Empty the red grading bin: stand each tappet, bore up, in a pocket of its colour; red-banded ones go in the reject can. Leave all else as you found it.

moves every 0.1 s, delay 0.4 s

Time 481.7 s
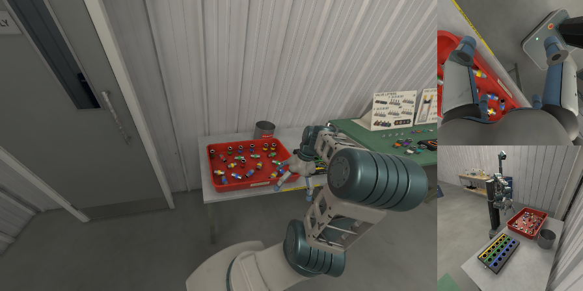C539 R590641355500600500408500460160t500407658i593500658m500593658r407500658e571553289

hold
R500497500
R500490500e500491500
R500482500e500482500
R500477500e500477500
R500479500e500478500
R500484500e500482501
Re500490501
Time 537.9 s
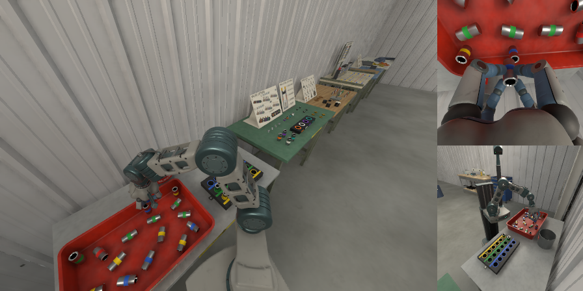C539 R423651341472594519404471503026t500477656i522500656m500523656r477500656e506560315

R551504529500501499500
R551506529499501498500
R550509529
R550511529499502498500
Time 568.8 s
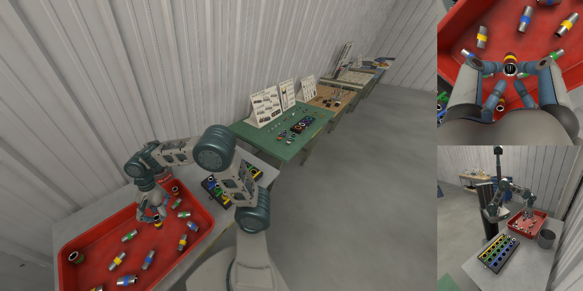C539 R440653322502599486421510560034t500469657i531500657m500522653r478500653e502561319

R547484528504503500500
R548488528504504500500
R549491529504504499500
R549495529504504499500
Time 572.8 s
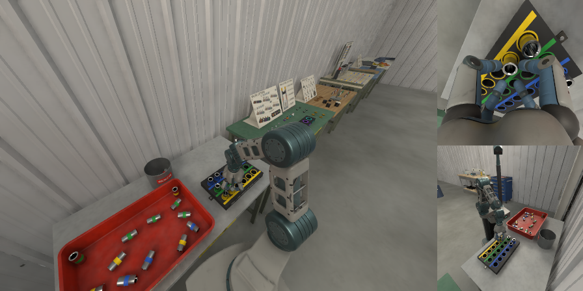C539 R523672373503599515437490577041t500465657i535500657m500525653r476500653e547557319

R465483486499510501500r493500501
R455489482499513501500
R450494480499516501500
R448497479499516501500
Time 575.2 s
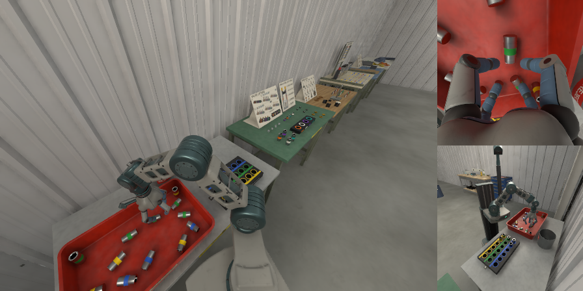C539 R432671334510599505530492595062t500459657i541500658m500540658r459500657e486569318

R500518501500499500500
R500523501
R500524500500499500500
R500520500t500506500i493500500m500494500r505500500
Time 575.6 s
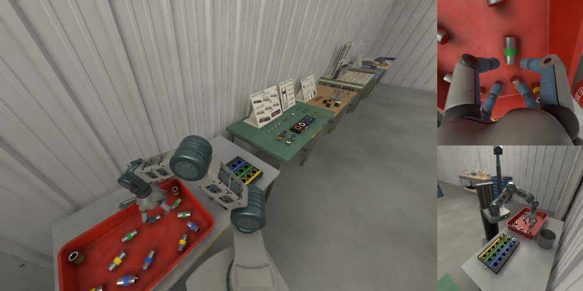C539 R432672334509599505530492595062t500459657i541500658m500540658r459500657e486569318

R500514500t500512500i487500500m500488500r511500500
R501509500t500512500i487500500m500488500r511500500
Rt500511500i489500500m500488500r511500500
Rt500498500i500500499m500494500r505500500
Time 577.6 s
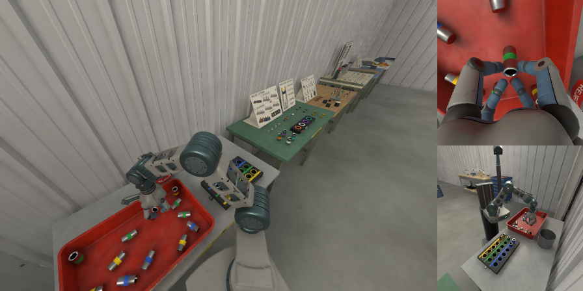C539 R432667335498600499529502596029t500470658i531500659m500518655r480500654e493567320

R500494500
hold
hold
hold
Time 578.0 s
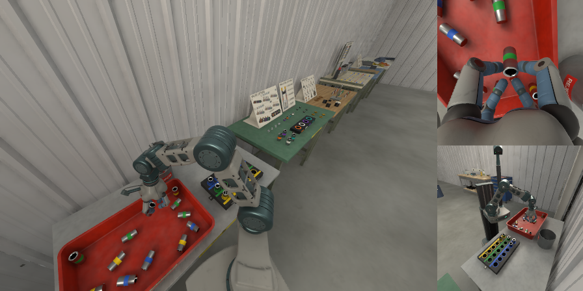C539 R432659335487599493528510595029t500471658i531500659m500518655r480500654e502563321

R501499500500500501500
Rt500507498i486501495
hold
R503497502500500499500t500510497i482501493m500496498r504500499
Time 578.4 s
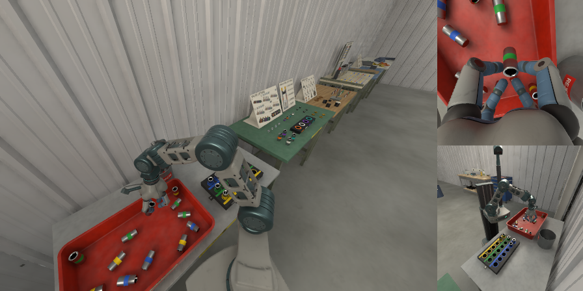C539 R432658335487599492528511595029t500471658i531500659m500518655r480500654e503563322

R509492505501500498500t500511496i481501492m500494497r505500498
R519484511503499497500i480501492r505500498
R531476516504499495500i480501492
R539474521505499493500i480501492
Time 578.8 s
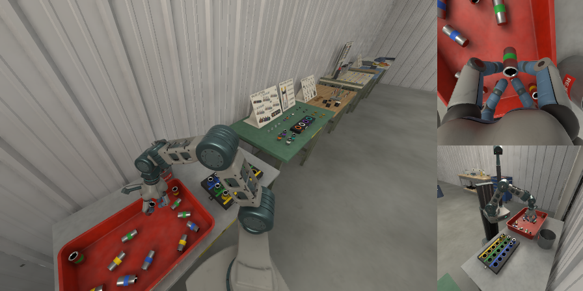C539 R432658335486599492528511595029t500470658i531500659m500518655r480500654e504562322

R544475524505499492500i481501492
R547479526506498492500
R549483527506498491500
R550487527506499491500
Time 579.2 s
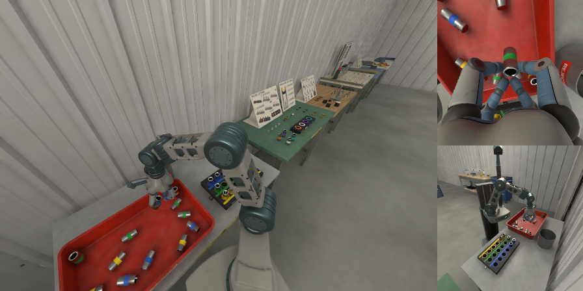C539 R442650340492600497527505596023t500471658i531500659m500512652r485500652e509560321

R550491527506499491500
R551495528506499491500i481501492
R552499528506499491500i481501492
R551504528506498491500i481501492
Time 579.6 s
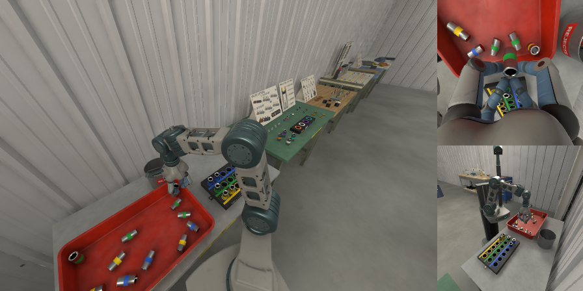C539 R461642351502600505525495597023t500471658i531500659m500512652r485500652e520556318

R551509528506498491500i481501492
R550513527506499491500i480501492
R549517527506499491500i480501492
R546522525505499491500i480501492
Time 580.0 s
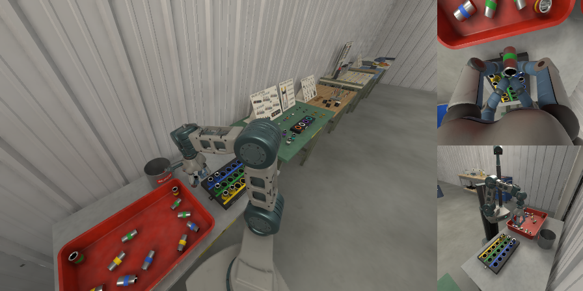C539 R482641363513598513522484596023t500471658i531500659m500512652r485500652e528555316

R542527523505498491500i480501492
R534529519505499493500i480502492e498509511
R523530512503499496500i480502492
R513526506502499498500i480502492
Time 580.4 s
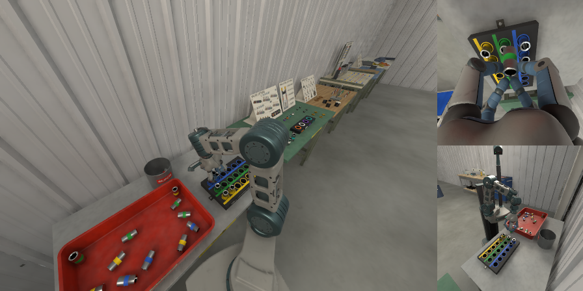C539 R503647375524595521517475595023t500471658i531500659m500512652r485500652e531555317

R504519502i480502492
R500510500i480502492
Ri480502492
R500500500i480502492
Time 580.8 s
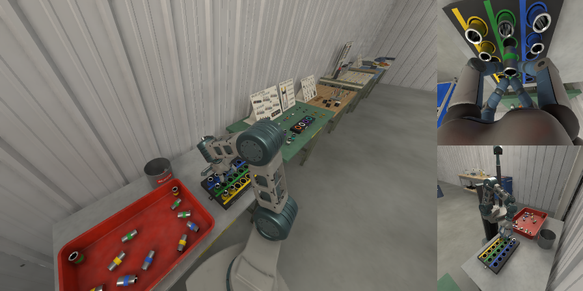C539 R515659382532591526514469594023t500471658i531500659m500512652r485500652e530558321

Ri480502492
Ri480502492
R500500500i480502492
R500505501i480502492
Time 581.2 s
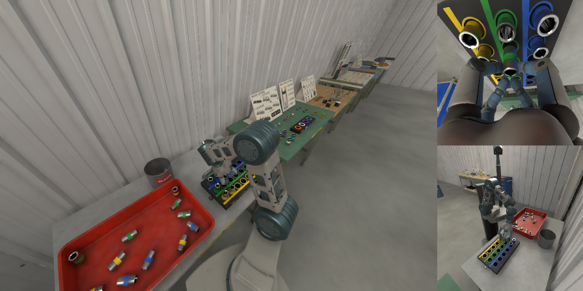C539 R515663382532591527513468594023t500471658i531500659m500512652r485500652e529559323

R499509501500500499500i480502492
R500510501i480502492
R499510500i480502492
R500510500i480502492
R500512500t500508497i485502494
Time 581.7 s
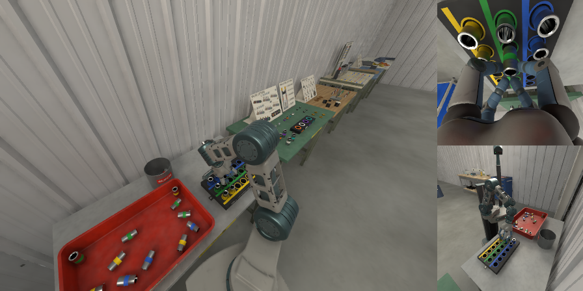C539 R516664382532591527513468594023t500471658i531500659m500512652r485500652e528559324

R500511500t500503499i495501498
R500509499t500499500i501500500m500501500r499500500
R500505499t500497500i503500500m500503500r497500500
Rt500495500i504500500m500506501r494500501
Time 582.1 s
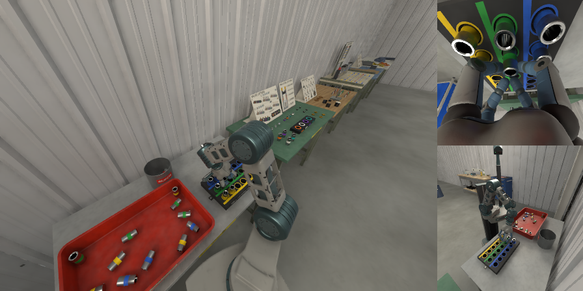C539 R515669382533591527513468594023t500471658i531500659m500512652r485500652e526561326

Rt500492499i506500498m500517503r485500503
Rm500518504r484500504
Rt500499500i501500499m500515504r487500504
Ri499500500m500509503r492500502
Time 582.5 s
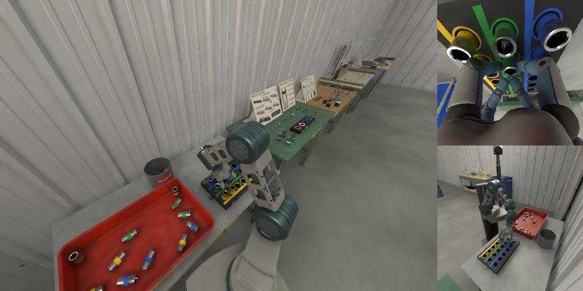C539 R515672382533591527513468594027t500468658i534500659m500514652r484500652e524562327

R500497500t500502500i498500500m500505501r495500501
R499491499m500503501
R495483494499499500500
R488477486499497500500
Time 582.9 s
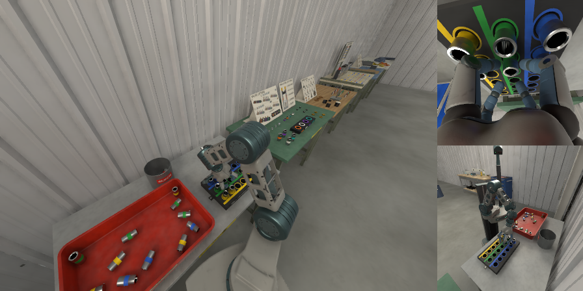C539 R515672382533591527513468594051t500462658i538500657m500532656r468500657e524562327

R479476477499495500500t500495500i504500500m500506500r495500500
R470479468498493500500
R465484462497491500500m500504500
R462488459497490500500t500499500
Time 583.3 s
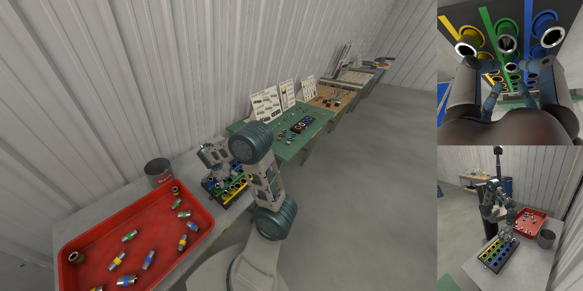C539 R514667381532591526512468594053t500464657i537500658m500536657r464500657e525561325

R462492458498490501500
R461494458498491501500
R461495457498491500500
R460496457497490500500
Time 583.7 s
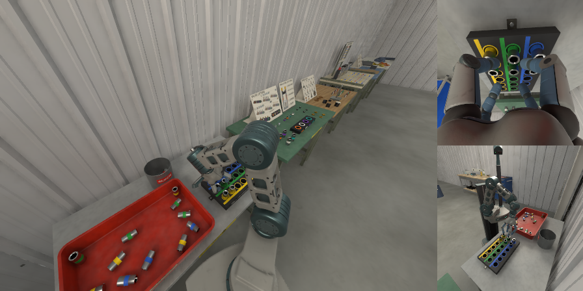C539 R502659367529592528501471596063t500459657i541500658m500541657r460500657e527557317

R461498457497490500500
R462500457498490501500
R461502457499490501500
R461503457498490501500
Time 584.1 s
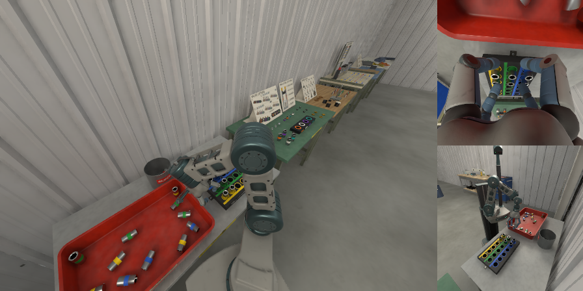C539 R485657349524592530488473595063t500459657i541500658m500541657r459500657e524555312

R461504458498490500500e473508487
R462505458499490500500
R462507458499490501500
R461509458499490501500
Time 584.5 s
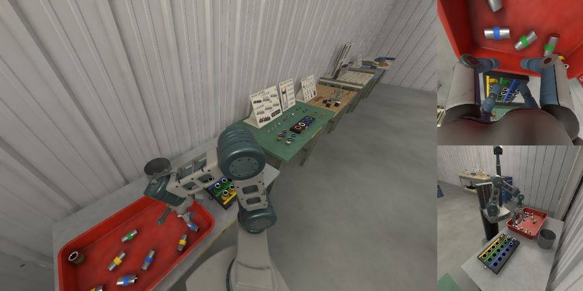C539 R469657331519593531475474593063t500459657i541500658m500541657r459500657e516556309

R462511459499490501500
R463513458499490501500
R465515461499490501500
R468516465499491500500
